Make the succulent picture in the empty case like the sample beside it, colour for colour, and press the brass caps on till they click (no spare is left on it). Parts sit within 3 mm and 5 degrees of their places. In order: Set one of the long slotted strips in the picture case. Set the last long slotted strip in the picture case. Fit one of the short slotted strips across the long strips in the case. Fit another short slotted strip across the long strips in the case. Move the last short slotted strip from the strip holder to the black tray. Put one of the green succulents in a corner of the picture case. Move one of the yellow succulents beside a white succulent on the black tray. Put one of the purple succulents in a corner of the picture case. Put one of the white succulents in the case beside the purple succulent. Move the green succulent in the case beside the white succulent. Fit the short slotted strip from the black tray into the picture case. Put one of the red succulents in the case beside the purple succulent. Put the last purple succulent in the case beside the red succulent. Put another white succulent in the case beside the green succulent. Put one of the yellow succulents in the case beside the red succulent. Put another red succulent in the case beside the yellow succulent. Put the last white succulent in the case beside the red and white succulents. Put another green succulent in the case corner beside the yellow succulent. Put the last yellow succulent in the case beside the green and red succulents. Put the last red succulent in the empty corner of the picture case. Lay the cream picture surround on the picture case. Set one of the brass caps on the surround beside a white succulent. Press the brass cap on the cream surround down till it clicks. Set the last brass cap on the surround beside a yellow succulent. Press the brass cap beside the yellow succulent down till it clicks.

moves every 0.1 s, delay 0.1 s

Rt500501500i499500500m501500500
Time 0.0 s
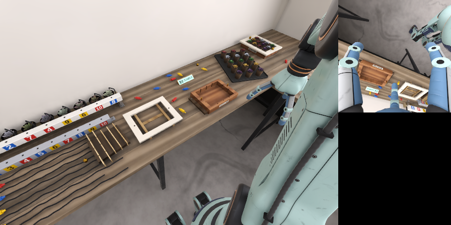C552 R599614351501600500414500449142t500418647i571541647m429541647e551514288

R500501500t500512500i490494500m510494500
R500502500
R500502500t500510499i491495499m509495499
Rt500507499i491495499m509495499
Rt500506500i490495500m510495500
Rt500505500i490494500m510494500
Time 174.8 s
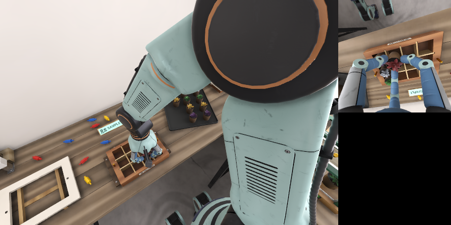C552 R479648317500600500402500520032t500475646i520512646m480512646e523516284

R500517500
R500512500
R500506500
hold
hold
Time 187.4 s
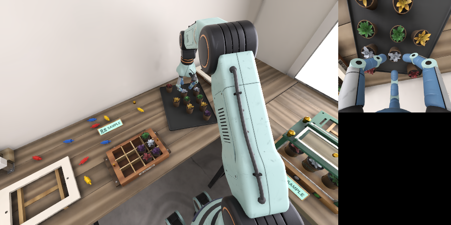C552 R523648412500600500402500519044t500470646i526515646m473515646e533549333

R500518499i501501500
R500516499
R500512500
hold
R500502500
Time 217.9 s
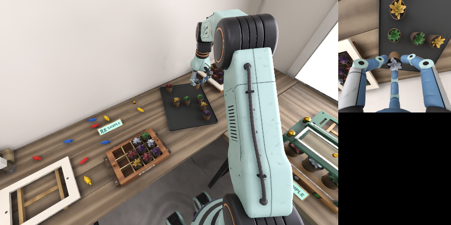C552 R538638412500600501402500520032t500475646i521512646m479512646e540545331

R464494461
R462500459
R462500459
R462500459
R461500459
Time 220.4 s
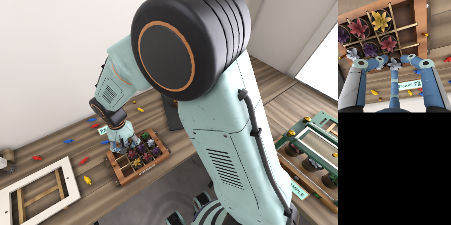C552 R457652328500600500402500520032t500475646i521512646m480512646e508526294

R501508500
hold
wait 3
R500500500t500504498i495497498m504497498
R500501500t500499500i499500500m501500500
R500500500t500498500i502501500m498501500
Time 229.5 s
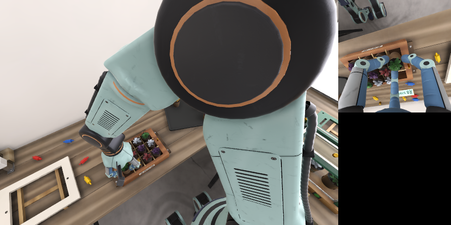C552 R461647304500600500402500520032t500478646i522513646m480512646e514519283

R500515500
R500510500
hold
hold
hold
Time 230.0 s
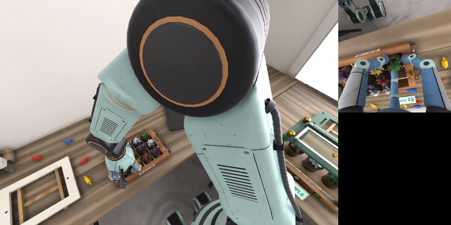C552 R461655304500600500402500520032t500478646i522513646m479511647e509521285

R501500500i489493495m512494495
R502500500
hold
hold
hold
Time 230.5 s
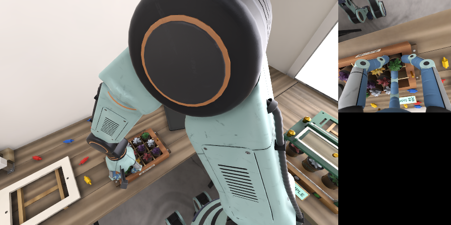C552 R461655304500600500402500520032t500478646i522513646m479512647e509521285

Rt500504499i494497498m506497498
R500501500t500499500i499500500m501500500
R500500500t500498500i502501500m498501500
Rt500496500i503502500m496502500
R500499500t500497500i503502500
R500498500
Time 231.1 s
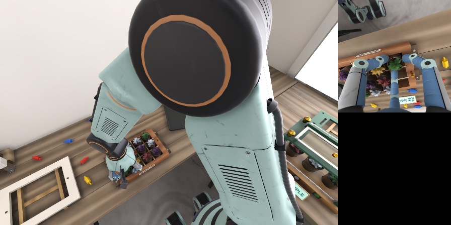C552 R461655304500600500402500520038t500474647i524515646m476513647e509521285

R500494500t500498500i500499500m498501500
R500490500t500498500i500499500m499501500
R500485499t500498500
R501482501
R507482512
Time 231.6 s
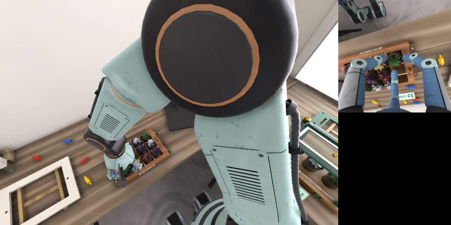C552 R461649304500600500402500520043t500471647i525514646m474515647e512519284

R514485525
R520491537
R524498544
R526501548500500500500
R526501547
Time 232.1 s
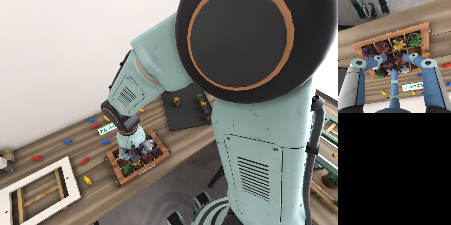C552 R471644321500600500402500520043t500471647i525514646m474515647e519517285

R526501548
R526502548
R526502549
R526501548
R526501547
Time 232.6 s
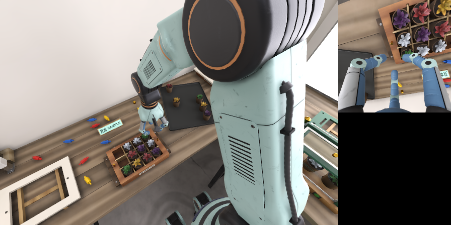C552 R486645347500600499402500520043t500471647i525514646m474515647e522521295

R526501549
R526501549
R527501549
R526501548
R525501547
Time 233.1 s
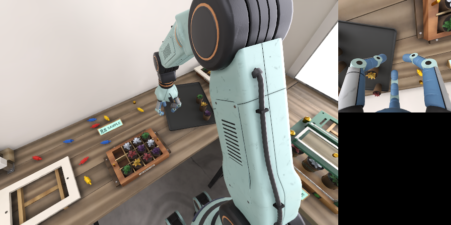C552 R500645373500600499402500520043t500471647i525514646m474515647e524527308

R525502545
R522502540
R516502530
R509503518
R504503508
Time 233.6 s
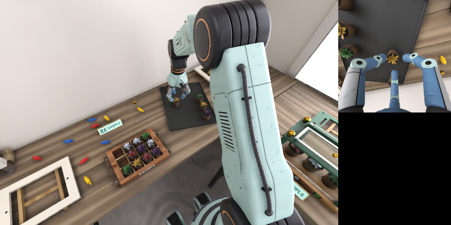C552 R511647394500600499402500520043t500471647i525514646m474515647e528537321

hold
hold
hold
hold
R500504500t500498500i502501500m498501500
R500509500
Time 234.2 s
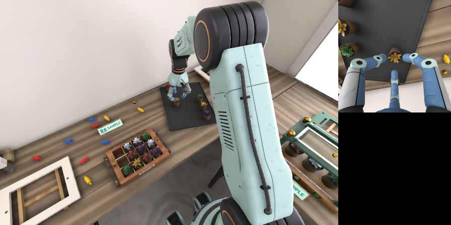C552 R512647395500600500402500520043t500471647i526514646m474515647e528538323

R499515500
R499518500
R499516500
R500512500
R500506500
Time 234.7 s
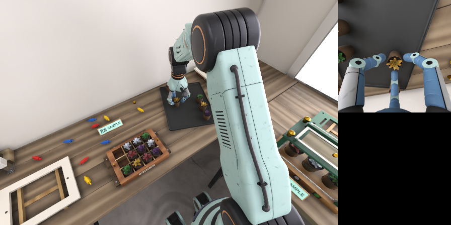C552 R512655395500600500402500520047t500469647i527515646m472516647e527541325

hold
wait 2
Rt500505500i496498500m505497500
hold
Rt500505500i496498500m505497500
Rt500505500i496498500m505497500
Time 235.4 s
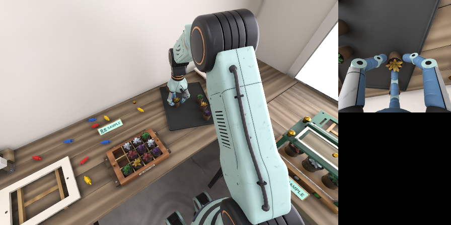C552 R512656395500600500402500520040t500472647i525514646m476514647e527542326

Rt500505500i496498500m505497500
Rt500501500i499499500m501499500
Rt500503498i496498498m505497497
R500500500t500507497i492495496m509495495
Rt500510496i489494495m512493494
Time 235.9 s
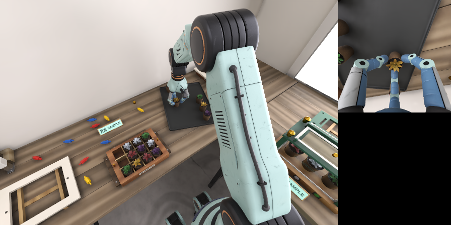C552 R512656395500600500402500520034t500476647i522513646m479512647e527542326

hold
R500496500
R500489500t500508497
R500479500
R500468500
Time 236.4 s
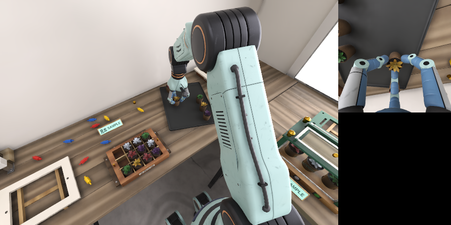C552 R512653395500600500402500520032t500476646i522512646m480512646e527541325

R497461495
R491460486
R482470475500499500500
R475485464500498500500
R472496458
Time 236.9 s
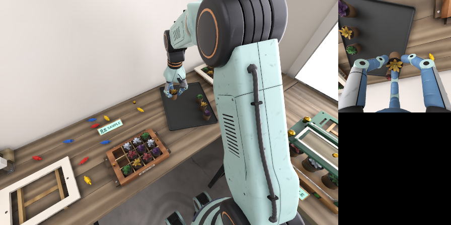C552 R506635387500600501402500519032t500476646i522512646m480512646e528531315

R470500457499498500500
R470500457
R470500456499498500500
R471500456
R471500457
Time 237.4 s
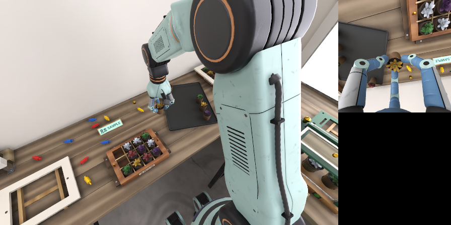C552 R490635364501600500401500516032t500476646i522512646m480512646e524523301

R470500456500498501500
R470500456
R470500457499498500500
R470500457
R470500457499498500500
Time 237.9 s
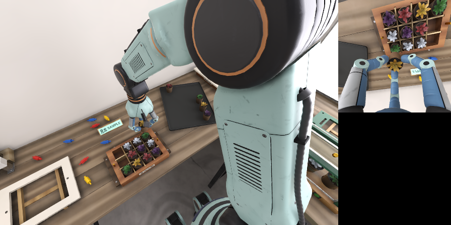C552 R474635340500600501401500513032t500476646i522512646m480512646e522519291

R471500457
R471501458499498501500
R471503458
R476510465499499500500
R484520478500499500500
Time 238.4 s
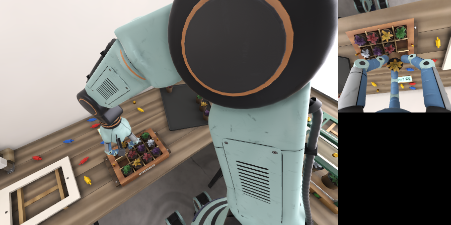C552 R458636317500600500401500510032t500476646i522512646m480512646e518518284

R492526489
R497525496
R500523499t500509497i490494496m510493496
R501523501
R500520501
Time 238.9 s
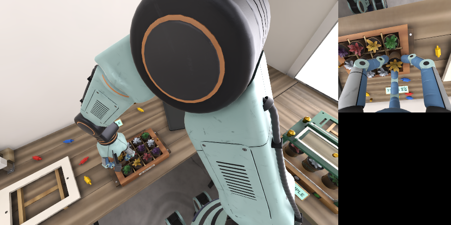C552 R455649313500600500400500509032t500476646i522512646m479512646e510522287

R500516500
R500510500
R500504500
hold
hold
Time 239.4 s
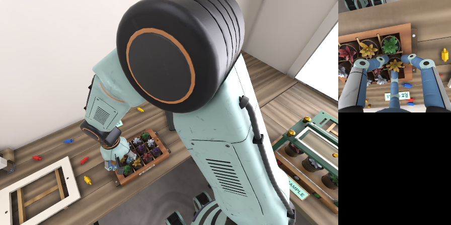C552 R455655313500600500400500509032t500476646i522512646m479512646e505525289

Rt500504498i495497498m505496498
Rt500501500i499500500m501500500
Rt500498500i502501500m498501500
Rt500496500i504502500m497502500
Rt500496500i504502500m496502500
Rt500497500i502501500
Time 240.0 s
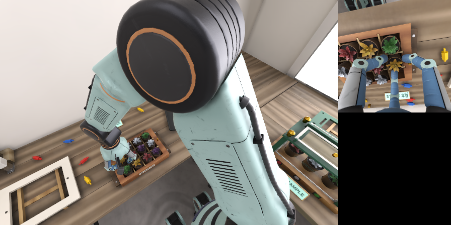C552 R455655313500600500400500509039t500473647i524514646m477513647e506525289

Rt500498500
Rt500498500m499501500
hold
Ri501500500
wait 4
Rt500505500i496498500m505497500
hold
Rt500505500m505497500
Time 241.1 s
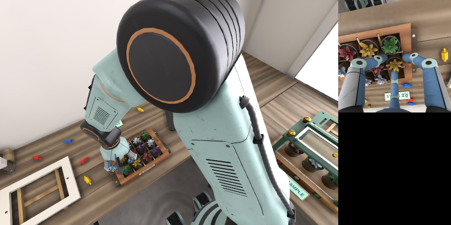C552 R455655313500600500400500509040t500472647i525514646m476514647e506525289

Rt500505500i496498501m505497500
Rt500503500i496498500m501499499
Rt500502499i498499499m503498498
Rt500505498i494497497m508495497
Rt500507497i493495496m510494496
hold
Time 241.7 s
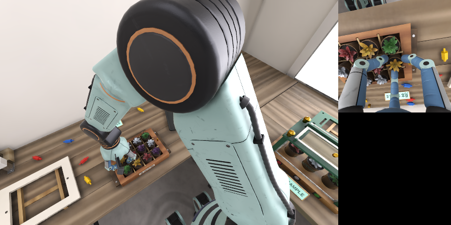C552 R455655313500600500400500509034t500475647i522513647m479512647e506525289

R500499500i493496497
hold
R500500500
R500501500
hold
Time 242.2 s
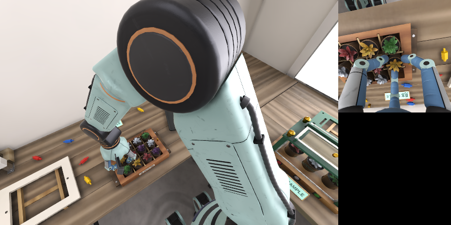C552 R455655313500600500400500509033t500476647i522512646m479512647e506525289

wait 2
Rt500503499i496498499m504497499
R500501500t500499500i499500500m501500500
Rt500498500i502501500m498501500
R500500500t500496500i504502500m496502500
R500499500
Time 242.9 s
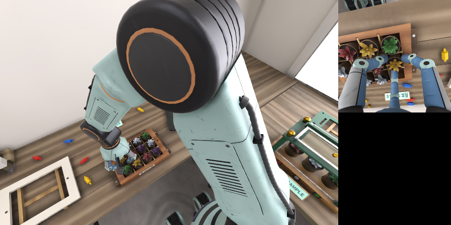C552 R455655313500600500400500509035t500474647i523513646m479512647e505525289

R500498500i502501500
R500494500t500499500i500501500m498501500
R500490500
R500485500
R501482502
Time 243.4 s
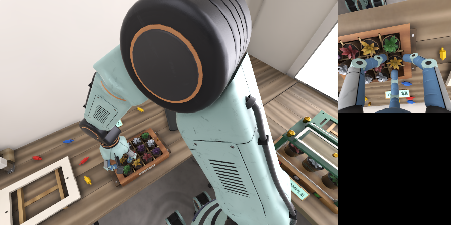C552 R455652313500600500400500509042t500471647i525515646m475515647e507524288

R505481511500501500500
R509485522500503500500
R514491534499505500500
R519498543499507500500
R520501547500508500500
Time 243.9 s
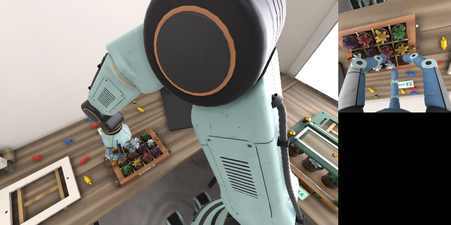C552 R458644322500600500401500513043t500471647i525515646m474515647e513521289

R520501547501507500500
R521501549501507500500
R521501548501507500500
R520501547501507499500
R520501548500507499500
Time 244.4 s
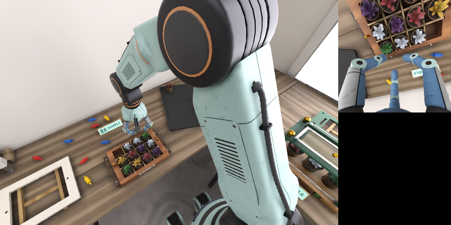C552 R470645348499600500404499527043t500471647i525515646m474515647e515525298

R520501548501507500500
R521501548501507500500
R521500547501507500500
R520501548501507500500
R520501548501507500500
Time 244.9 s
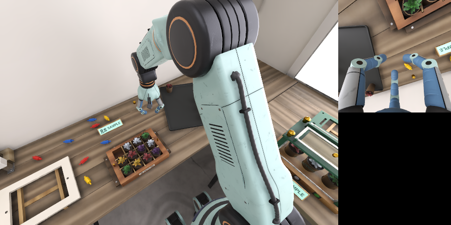C552 R482645374500600500408500539043t500471647i525515646m474515647e517532311

R521501548500507500500
R520501547500507500500
R520501548501507500500
R520501548501507499500
R521501548501507500500
